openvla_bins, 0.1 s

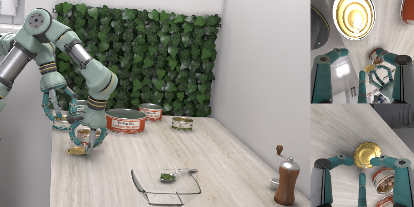R -222 143 1566, -26 90 36, -24 -42 88, 42, tips 0 -29 133, 25 14 133, -25 15 133. L -330 36 1720, 29 96 1, 83 -25 50, 75, tips 0 46 147, 40 -23 146, -39 -22 147. Camera 523, 10 -97 -22

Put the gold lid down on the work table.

132 113 122 129 128 130 115 128 123 133 133 131 134 123 131 134 128 128 128 128 128 128 135 128 128 128 128 128 128 128 128 128
